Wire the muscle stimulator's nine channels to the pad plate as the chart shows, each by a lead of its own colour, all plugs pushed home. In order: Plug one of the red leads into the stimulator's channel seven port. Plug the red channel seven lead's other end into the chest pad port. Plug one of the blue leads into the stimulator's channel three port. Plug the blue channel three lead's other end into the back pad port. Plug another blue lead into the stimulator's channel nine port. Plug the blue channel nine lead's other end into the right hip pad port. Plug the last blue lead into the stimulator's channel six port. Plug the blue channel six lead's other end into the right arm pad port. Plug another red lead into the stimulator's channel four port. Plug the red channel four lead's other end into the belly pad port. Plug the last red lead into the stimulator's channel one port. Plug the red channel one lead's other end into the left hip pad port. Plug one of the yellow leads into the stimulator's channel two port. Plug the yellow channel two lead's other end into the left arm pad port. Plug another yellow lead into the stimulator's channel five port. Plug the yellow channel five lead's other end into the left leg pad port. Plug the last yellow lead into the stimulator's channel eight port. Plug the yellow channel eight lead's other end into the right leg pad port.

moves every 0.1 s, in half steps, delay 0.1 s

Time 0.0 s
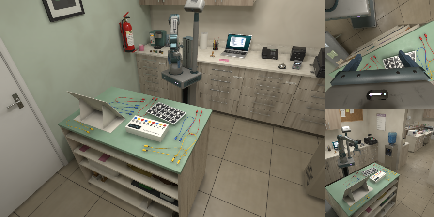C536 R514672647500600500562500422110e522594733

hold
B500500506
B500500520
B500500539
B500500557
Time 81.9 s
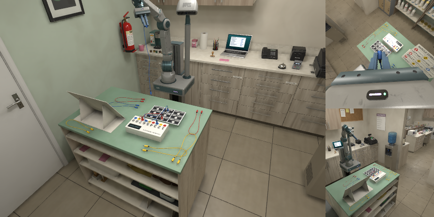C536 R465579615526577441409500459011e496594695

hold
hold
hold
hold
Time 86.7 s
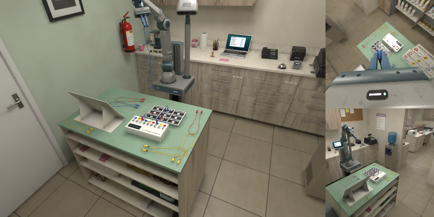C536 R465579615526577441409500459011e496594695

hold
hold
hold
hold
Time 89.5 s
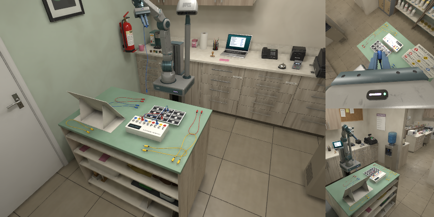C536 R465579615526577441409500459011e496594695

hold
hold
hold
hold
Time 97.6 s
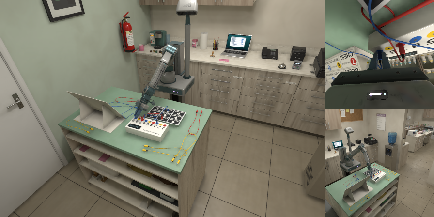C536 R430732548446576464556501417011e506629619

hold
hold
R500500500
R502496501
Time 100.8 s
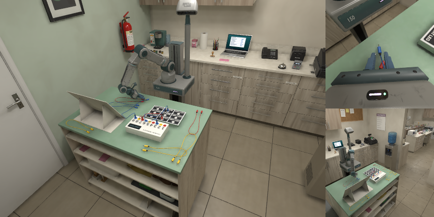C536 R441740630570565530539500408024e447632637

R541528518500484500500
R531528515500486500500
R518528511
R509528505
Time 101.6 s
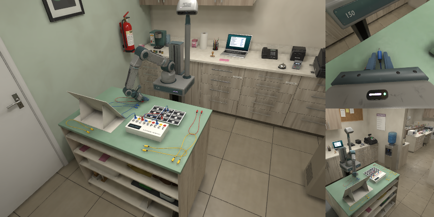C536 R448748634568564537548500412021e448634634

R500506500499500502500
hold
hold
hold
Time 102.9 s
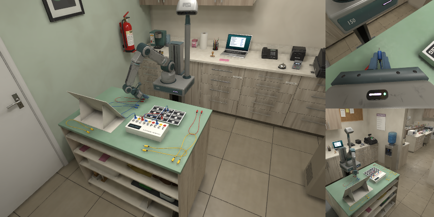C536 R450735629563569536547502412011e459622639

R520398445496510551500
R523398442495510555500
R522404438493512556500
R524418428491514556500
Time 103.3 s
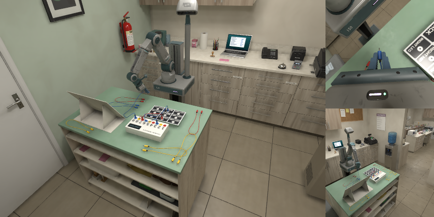C536 R454715618537587531538516409011e480605651

R527434418489514555500
R533454403489514555500
R537472392486514556500
R540492389484514556500
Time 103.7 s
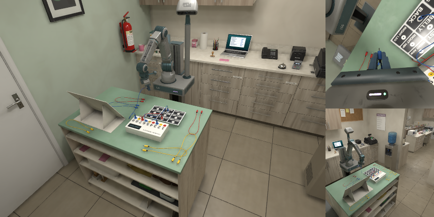C536 R459703601504597523521521405011e493602655

R537510392483514553500
R530536407481514553500
R523562425479514554500
R514590450477514554500
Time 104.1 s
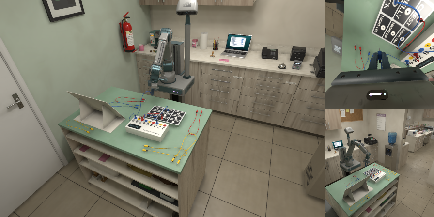C536 R466706580469594513505515401011e505607644

R509606469478512550500
R502598484483508539500
R500578494488506528500
R496564499
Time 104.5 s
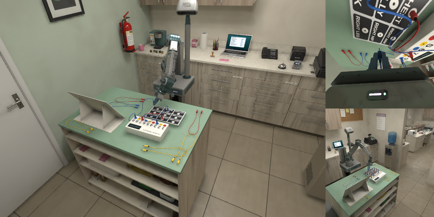C536 R468725574442581505495502400011e520617632

R498556501496502505500
R498536501
hold
hold
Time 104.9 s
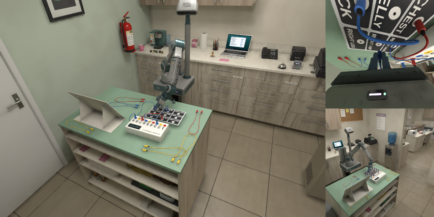C536 R467734574439579504493500400011e523622628

hold
hold
hold
R498500499
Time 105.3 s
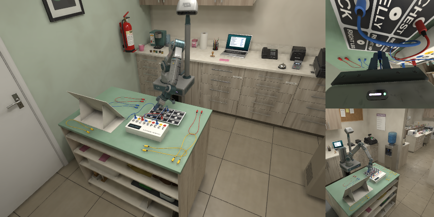C536 R467734574439579504493500400011e523622628

R498506499
R498514499
R500518500
R500516500
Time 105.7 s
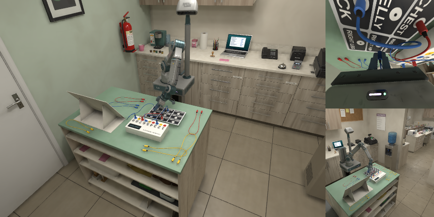C536 R467736574439579504493500400011e523624627

R500512500
R500508500
R498510499
R498506499
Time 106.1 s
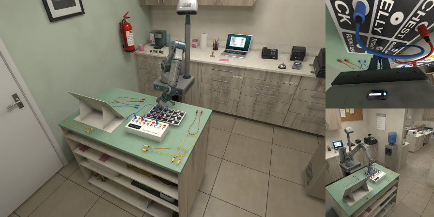C536 R467737574439579504493500400011e524625626

hold
hold
R498516499
R498526499
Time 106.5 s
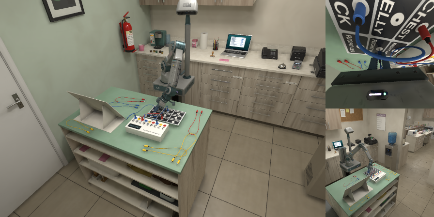C536 R467738574439579504493500400011e524625625

R498528499
R498526499
R498514499
R498510499
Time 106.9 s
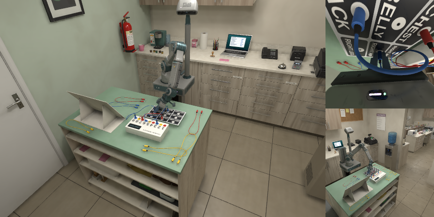C536 R467740574438578504493500400011e525627624

R498504499
R498498499
hold
hold
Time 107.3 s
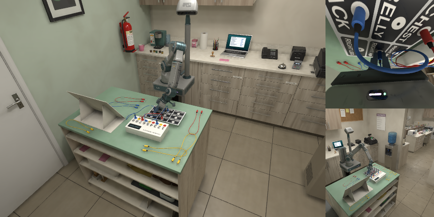C536 R467740574439579504493500400011e525626625

R498498499500500500510
hold
R502494499
R517472499
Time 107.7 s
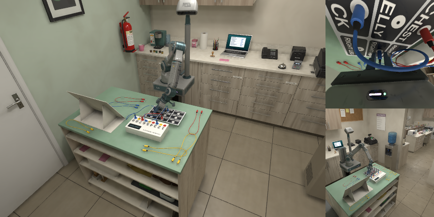C536 R467740574439579504493500400021e524626625

R534444499499500498500
R548414499494500490500
R554396499491502479500
R551386502486506467500
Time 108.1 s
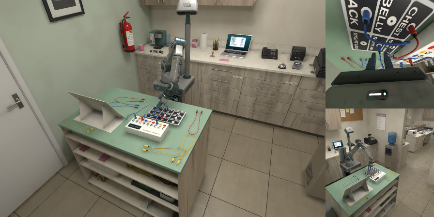C536 R476725573444583501493497400021e522615635

R540390507483508456500
R501414519481510449500
R458442532482510447500
R417472543485510450500
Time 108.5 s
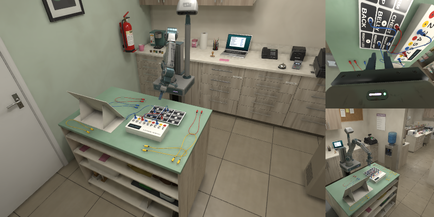C536 R477707576473596492484488402021e506602653

R397490548484510452500
R388500552486510453500
R387506554487510451500
R390516552489508451500
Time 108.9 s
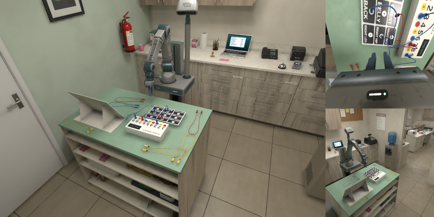C536 R456706587505598483473485405021e491600660

R393532549489508451500
R398550546488508453500
R403562543490508454500
R410574541491508452500
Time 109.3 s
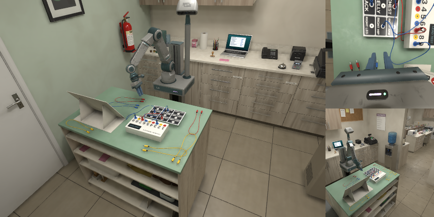C536 R436714597535590474463488408021e471607654

R417584537493506452500
R426592535493506452500
R436592530493506457500
R452578524496506463500
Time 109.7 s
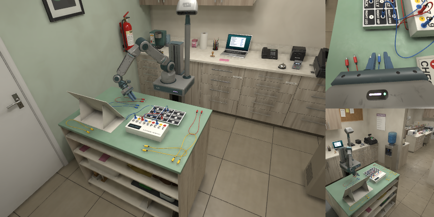C536 R421732604560573467456496410021e443627647

R468558516497504474500
R485530508497502487500
R495512503499500496500
hold
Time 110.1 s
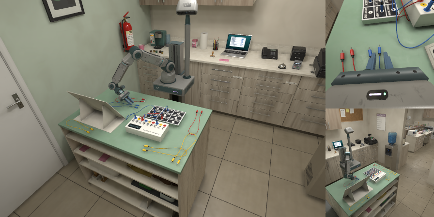C536 R416740606568564465454500411021e434638647

hold
hold
R517510492
R533520486500502500500
R540526482
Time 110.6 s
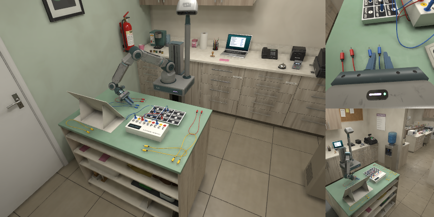C536 R418741605568564465454500411021e434638646

R531526486500502500500
R519526491
R509526496
R502518501
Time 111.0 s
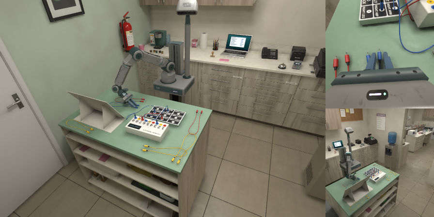C536 R424746603568564464453500411021e434640644

hold
hold
R500502500499500502478
hold
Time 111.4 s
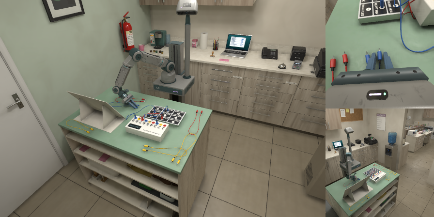C536 R424748603568564464454500411017e434640644

hold
hold
hold
hold
R495464503
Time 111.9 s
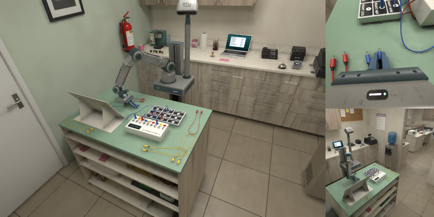C536 R424748603568564464453500411011e434640644

R490426507499500502500
R482398514495488505500
R476396518492472508500
R465392521487460517500
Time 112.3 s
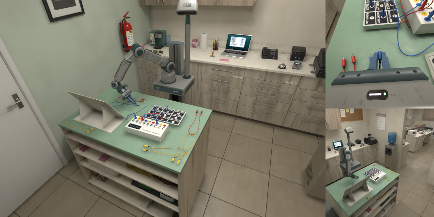C536 R421731605568565468461495408011e439630648

R459388526485456525500
R461388528483456531500
R464396525484456535500
R469406520487458538500
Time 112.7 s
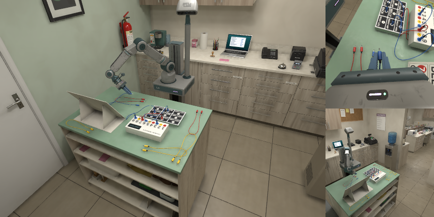C536 R413709610562576480492480402011e446620654

R474410518491458539500
R479416515494456538500
R482420514498454537500
R486428513503454534500
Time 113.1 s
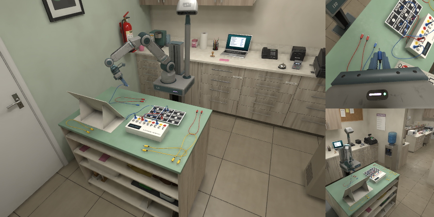C536 R408692614544590492528478406011e456611659

R489434509507454533500
R492442508512452530500
R494448507515452529500
R496452507520452526500
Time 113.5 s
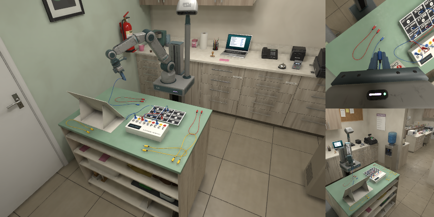C536 R407680616523597510560494420011e464607659

R498452508522452525500
R498454506526454524500
R497456503529454523500
R499456504531454521500
